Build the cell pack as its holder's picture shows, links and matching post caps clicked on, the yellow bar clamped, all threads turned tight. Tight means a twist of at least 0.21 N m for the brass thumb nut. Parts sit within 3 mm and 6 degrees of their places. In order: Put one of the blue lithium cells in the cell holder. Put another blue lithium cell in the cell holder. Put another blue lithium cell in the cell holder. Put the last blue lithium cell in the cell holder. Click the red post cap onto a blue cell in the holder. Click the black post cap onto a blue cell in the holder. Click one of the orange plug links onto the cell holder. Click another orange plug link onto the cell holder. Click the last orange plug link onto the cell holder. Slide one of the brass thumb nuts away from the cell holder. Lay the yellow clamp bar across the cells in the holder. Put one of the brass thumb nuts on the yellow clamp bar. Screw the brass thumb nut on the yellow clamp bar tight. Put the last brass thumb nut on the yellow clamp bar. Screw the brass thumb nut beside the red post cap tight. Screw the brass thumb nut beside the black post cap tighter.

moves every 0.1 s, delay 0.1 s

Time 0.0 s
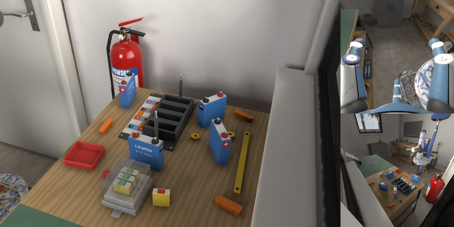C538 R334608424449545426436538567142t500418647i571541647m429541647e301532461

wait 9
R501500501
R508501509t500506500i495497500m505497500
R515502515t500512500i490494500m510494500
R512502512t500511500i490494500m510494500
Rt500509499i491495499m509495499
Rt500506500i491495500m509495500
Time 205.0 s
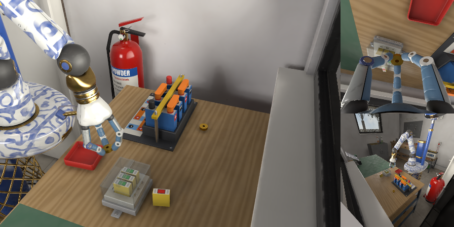C538 R460641399522597487550500587023t500481646i516510645m483510646e385532428

R528489527488457499500
R528489528491457505500
R528489529493457510500e514509476
R527489529495457513500
R526488528497457515500
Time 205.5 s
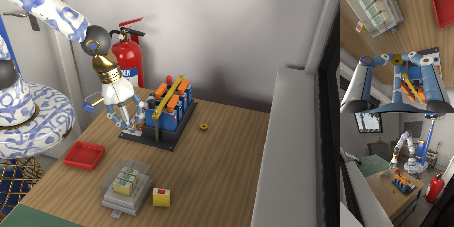C538 R475635415525596491471516594023t500481646i516510645m483510646e388533427

R524489528498457515500
R522490528499456513500
R520490528499457511500
R517492525500462508500i484489491
R514495520500469506500
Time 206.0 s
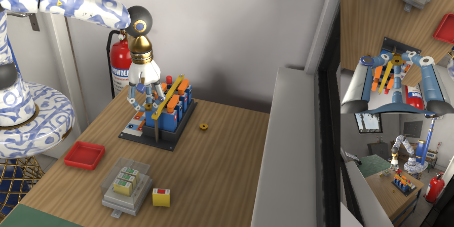C538 R486630430504600499410504544023t500481646i516510645m483510646e405544414

R510499513500479503500
R506502507500489501500
R503503503
R501503501500499500500
R500502500
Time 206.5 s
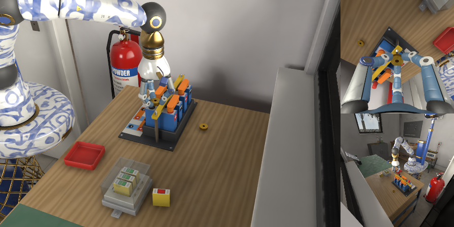C538 R490630435500600500402500518023t500481646i517510646m483510646e414550413

R499501500
Ri484488491m517486489
R500500500
hold
hold
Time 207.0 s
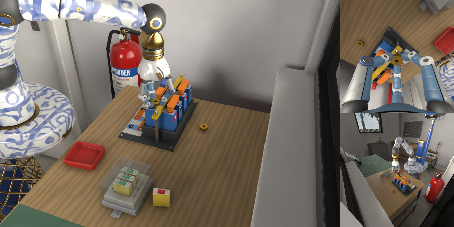C538 R490631435500600500402500518023t500481646i516510646m483510646e414550413

R500504500
R500508500
R501511500
R501512500
R500512500
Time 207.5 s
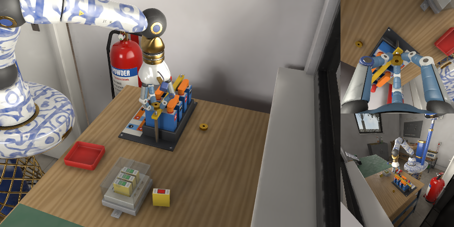C538 R490634435500600500402500518023t500481646i516509646m483510646e415551412

R500509500501500499500
R499506500
R500504500
hold
R501501501
hold
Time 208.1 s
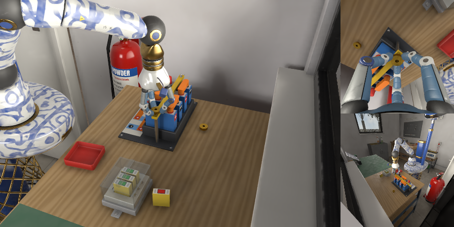C538 R490638435501600501402500518023t500481646i517510646m483510646e415552411

hold
R500501500500511500500
R499500499500525500500
R499500499500540501500
R499501499501552501500
R499501500501558500500
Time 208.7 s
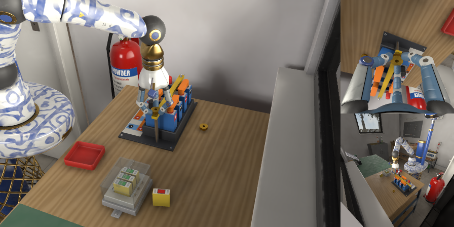C538 R490638435500600500418500558022t500481646i517509646m483510646e415550414

R499500500500559500500
R500500499500559500500
R500501499500559500500
R499501499501559500500
R499500499501559500500e501497511
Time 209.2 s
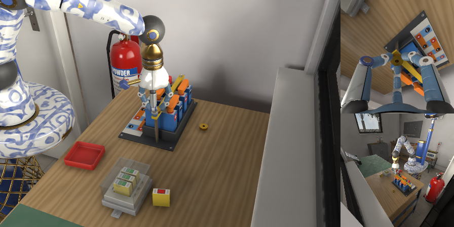C538 R490638435501600500513500599022t500481646i517509646m483510646e414545424

R499500499501559501500
R499501498501559501500i485489491m516485489
R499500499500558500500
R499500499500559500500
R499501499501559501500
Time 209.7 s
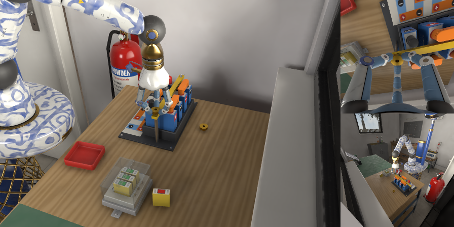C538 R490638435501600499594500534023t500481646i517510646m483510646e415543430

R499501499501558501500
R499500499500558500500
R498500499500559500500
R498501499500559500500
R499501499500559500500
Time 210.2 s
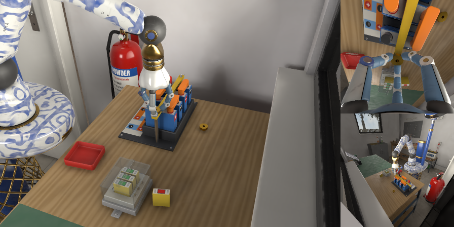C538 R490638435500600500574500433023t500481646i518509646m484510645e415542437

R499500499501559501500
R499500499501559501500i483489490m514484490
R499501500500558500500
R499501500500559500500
R499500500500559500500
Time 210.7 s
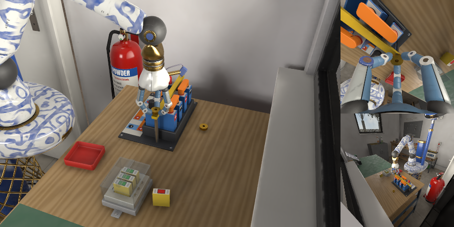C538 R490638435500600500476500403023t500480646i517508646m484509645e416542443

R499501500500559501500e501500507
R499501500500558501500i484491492
R499500500501555500500
R500500500500535500500
R500500500500513500500
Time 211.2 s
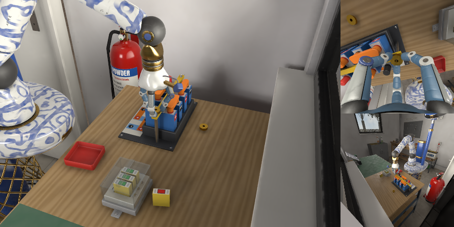C538 R490638435500600501404501471023t500480646i516509646m483508645e416542447

hold
Ri485489491m515486490
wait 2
R500501500500497500500t500509496i492495496m508493496
R500501500500493500500t500501500i499500500m501500500
R500500500500487500500t500499500i501500500m499500500
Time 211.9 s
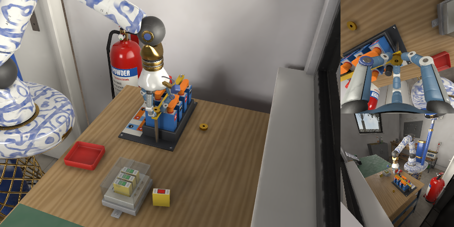C538 R490638435500600501403501474023t500480646i516509646m482508646e416542448

R500500500500479501500t500498500i501500500m499501500
R500500500499463500500t500498500i502500500m499501500
R500499500499448500500t500498500i502501500m498502500
R499497500500441500500t500497500i504502500m497502500
R500497500500440500500
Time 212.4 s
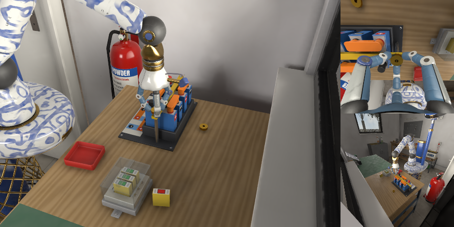C538 R490638435500600500431500427029t500476647i519510646m480510646e416542446

R500498500500440500500i503502500m498502500
R500499500500439500500m499502500
R500500500500440500500t500499500
R500500500500440499500i501501501
R500500500500440500500
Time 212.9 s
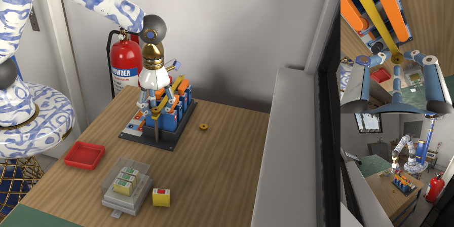C538 R490637435499600500535500406036t500474647i522513646m477513646e415542440

R500500499499440500500
R500500500499440500500e498501486
R500500500500439500500
R500500499500439500500
R500500500500440500500
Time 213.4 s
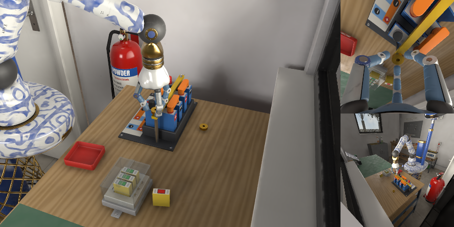C538 R490637435500600499599500490037t500473647i523513647m477513646e415543434

R499499500499440500500
R500500500499440500500
R500500500500439500500
R500500500500440500500
R500500500500440500500
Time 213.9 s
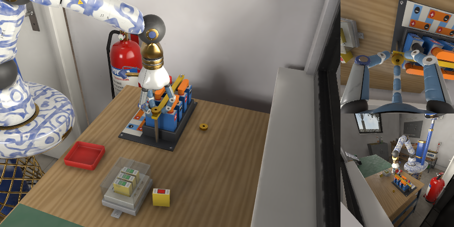C538 R490637435500600500552500585037t500473647i523513647m477513646e414544427

R500500500499440500500e500507482
R500500500499440500500
R499500500500440500500
R500501500500440500500
R500502499500440500500
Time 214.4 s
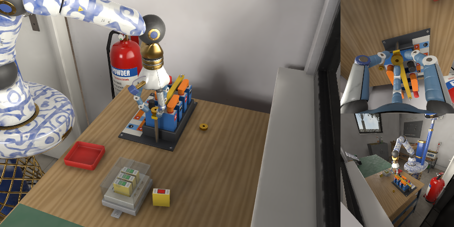C538 R490637435500600500447500585037t500473647i523513647m477513646e414548418

R500502500500440500500
R499502500499444500500
R500501500500465499500
R500500500500487500500
R500500500500498500500
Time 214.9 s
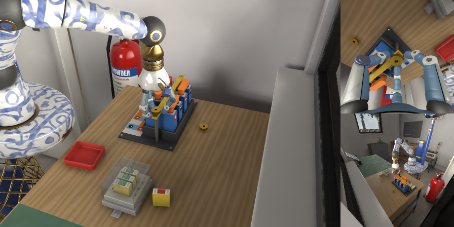C538 R490638435500600500400500504037t500473647i523513647m477513646e415553410

hold
Rt500503500i497498500m502499501
R500500500500502500500t500506500i495497500m507497501
R500500500500503500500i495497500m504498501
R500499500500505500500t500506500i495497500m505497500
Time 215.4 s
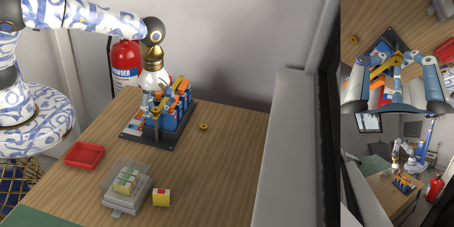C538 R490639435500600500400500503033t500476647i521512647m479512647e415553410

R499499500500507500500t500502499i498499499m503498498
R499500500500514500500t500508497i492495496m511494495
R499500500500523500500t500513494i485492492m517490491
R500500500500538500500t500514494
R500499500500552500500t500512495i488495494m513490493
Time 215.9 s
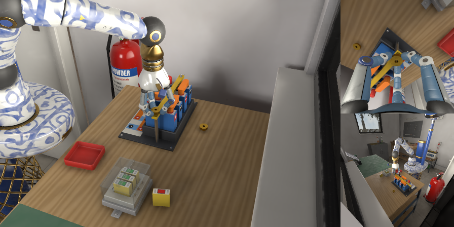C538 R490639435500600500403500525024t500478647i516508646m483511647e415551412

R500499500501558500500t500512494i487495493m514489492
R500499499501560500500t500514494i485494492m516487491e499492514
R500499499500560500500t500515493i482492490m517486489
R500499499500560500500t500515493m519485488
R500499499500561500500i482491490
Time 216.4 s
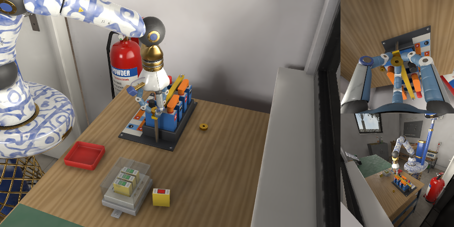C538 R490639435501600500472500596023t500480646i516509646m483512647e415547421

R500499499501560500500
R500499499501560500500
R500499499500560501500
R499499499500561501500i481492490m518484488
R499499498500560500500
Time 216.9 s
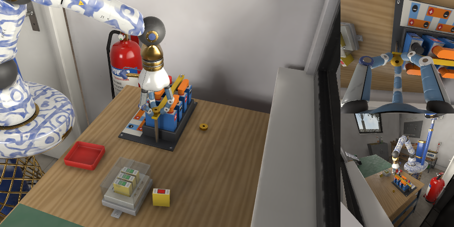C538 R490639435500600500574500567022t500480646i516509646m484512647e415544429

R499499498500560500500
R499499498501561500500
R499499498501561500500e501499508
R499499498500560500500i480493489m517483488
R498499498500560501500
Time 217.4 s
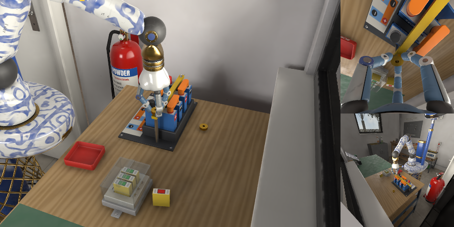C538 R490639435500600500593500463023t500480646i516509646m484512646e415542436

R498499499501560501500
R498499499501561500500
R498499499500560500500
R498499499500561501500
R498499499501560501500
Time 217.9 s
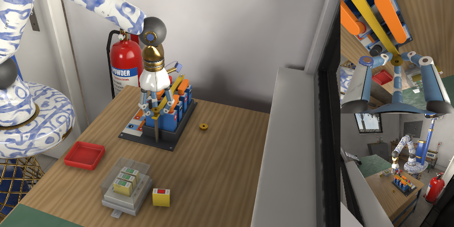C538 R490639435500600500508500400023t500480646i516509646m484511646e416542442

R498499500500560500500
R498499500500560500500
R498499501500560501500t500516492i481495490
R498499501501556501500
R499499501500535500500
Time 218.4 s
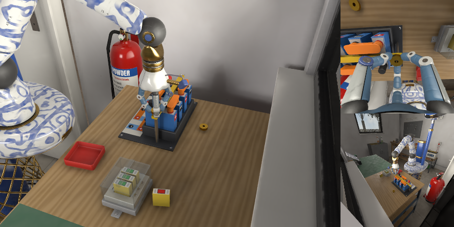C538 R490639435500600500414500449023t500479646i516508645m483510646e417542448

R499499501500513500500
hold
hold
R499499501500496500500t500508497i490497496m509492495
R499499501500492500500t500499500i499500500m501500500
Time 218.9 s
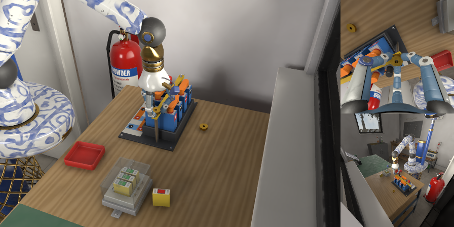C538 R490639435500600501402500479023t500479646i515509645m483510646e417542449

R499499501500487500500i501500500m499500500
R499499501500479500500t500499500i501501500m499501500
R499499500499463500500t500499499i501501499m499501499
R500498499499448500500t500498499i502500499m498502499e498500487
R500498500500441500500t500496500i505502500m496503500
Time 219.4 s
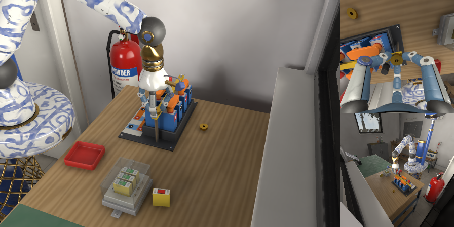C538 R490639435500600500416500446028t500477647i517511646m481511647e416542448

R500497500500440500500i506503500
R500498500499439500500i505502501
R500499500500439500500i502501501
R500500500500440500500m499500500
R500500500500440500500
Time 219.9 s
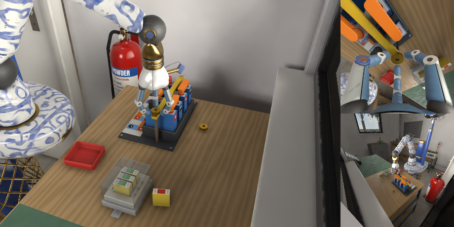C538 R490638435499600500511500401038t500473647i524513646m478514647e416542441

R500500500500440500500
R501500500500439500500
R500500500500439500500
R500500500500440500500
R500500500499440500500
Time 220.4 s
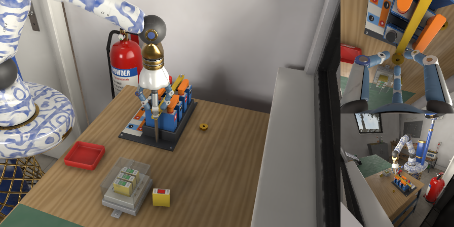C538 R490638435499600500594500466038t500473647i523513647m477513647e415542436

R500499500499439500500e498502485
R500499500500439500500
R499500499500440500500
R499500500500440500500
R500500501500439500500
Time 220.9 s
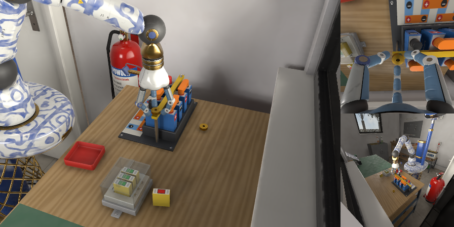C538 R490638435500600499572500569038t500473647i523513647m477513647e414544429

R500500500500439500500
R500500500499440500500
R500500500499440500500
R500500500500440500500
R500501500500440500500e500510480
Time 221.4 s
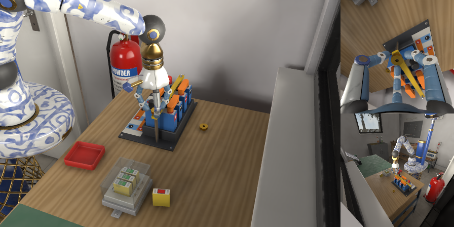C538 R490638435500600500468500595038t500473647i523513647m477513647e414546421

R500502500500440500500
R500502500500440500500
R500502500500444499500
R500501500500465499500
R500500500500487500500
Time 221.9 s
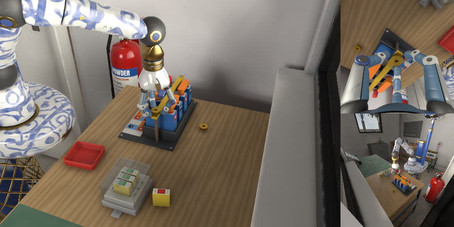C538 R490639435500600501401500515038t500473647i523513647m477513647e415552411

R500500500
hold
hold
hold
R500499500500502500500t500505500i495498500m504498500
R500499500500503500500
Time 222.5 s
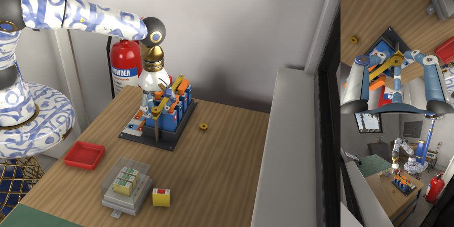C538 R490639435500600501400500504038t500473647i523513647m477513647e415553410

R499500500500505500500t500505500i495497500m504498500
R499500500500508500500t500505500i495497500m504497500
R500500500500514500500t500501500i496497500m504497500
R500500500500522500500t500501500i499499500m502499500
R500500500500538500500t500507497i493496496m507495496
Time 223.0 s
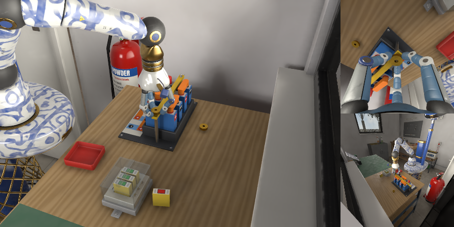C538 R490639435500600501402500518026t500478647i517510647m482511647e415552412

R500500499500552500500t500514494i485492492m514490492
R500500500500559500500t500518491i480489488m519487488
R500499499500560500500i482489489m518486488
R500499499501560500500t500516492
R500499499501560500500t500515493
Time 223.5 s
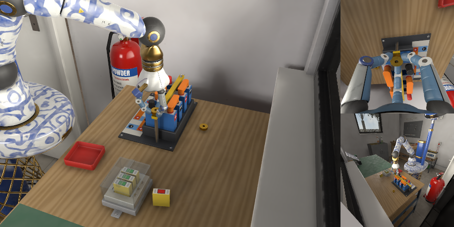C538 R490639435500600500453500588022t500480646i515510646m483512646e415547420

R501499499500560500500
R501499498500561500500e501496512
R500499498500561500500
R500499498501560500500
R500499498501560500500m517484489
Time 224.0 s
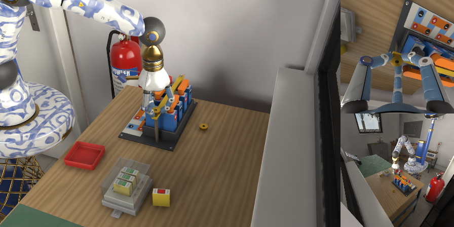C538 R490639435501600500559500581022t500481646i515510646m484512646e415544428

R500499497500560500500
R499499497500560501500
R499499498500561501500
R499499498500560500500i481489488m515484489
R499499498500561500500
